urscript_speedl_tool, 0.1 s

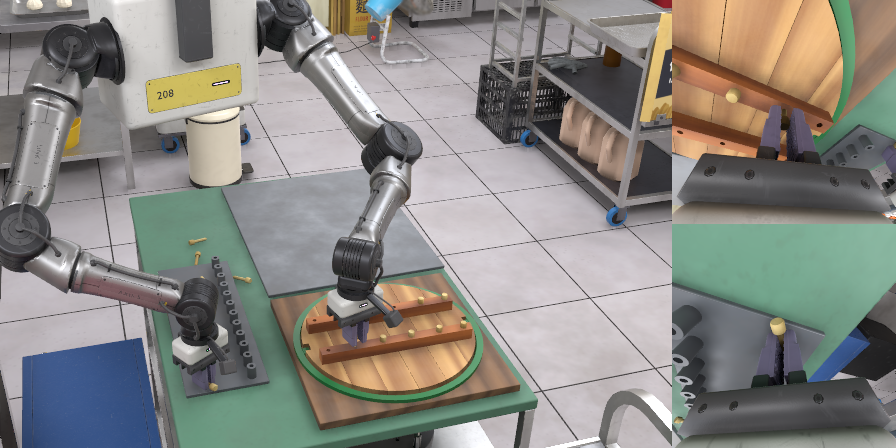R -236 1122 1319, 0 100 0, -67 0 -74, 6. L 50 1054 1371, 1 100 1, -85 1 -52, 11. Base. Camera 1982, 1 51 86, 100 -1 0

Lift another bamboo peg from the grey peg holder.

speedl(in_tool([0.000, 0.000, 0.000, 0.00, 0.00, 0.00]), a=5) # right
rq_move(254) # right
speedl(in_tool([0.000, 0.000, 0.005, -0.03, 0.02, 0.00]), a=5) # left
rq_move(189) # left
set_base([0.000, 0.000, 0.00])
